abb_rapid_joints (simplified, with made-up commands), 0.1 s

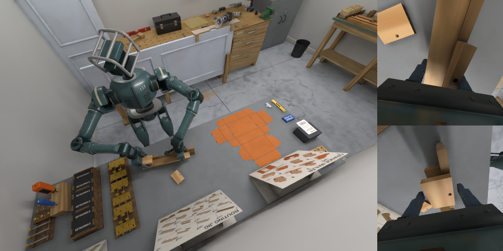R joints 74 37 -77 100 -97 82 -18, 471 -101 121, 4 23 -97, -98 19 1, 79. L joints 97 24 -120 82 -79 65 133, 515 135 61, 0 0 -100, -98 19 0, 58. Torso joints 414. Base. Camera 945 98 1035, -55 16 -82, 39 92 -8
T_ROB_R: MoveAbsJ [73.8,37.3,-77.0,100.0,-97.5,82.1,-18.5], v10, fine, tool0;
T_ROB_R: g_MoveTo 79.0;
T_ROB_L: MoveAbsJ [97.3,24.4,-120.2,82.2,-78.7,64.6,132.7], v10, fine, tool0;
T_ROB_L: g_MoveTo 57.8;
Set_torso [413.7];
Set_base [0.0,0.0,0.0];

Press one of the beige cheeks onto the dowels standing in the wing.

T_ROB_R: MoveAbsJ [75.1,37.2,-77.1,100.3,-96.7,83.1,-17.9], v60, fine, tool0;
T_ROB_L: MoveAbsJ [97.2,24.4,-120.3,82.2,-79.1,64.3,133.0], v10, fine, tool0;
T_ROB_L: g_MoveTo 17.8;
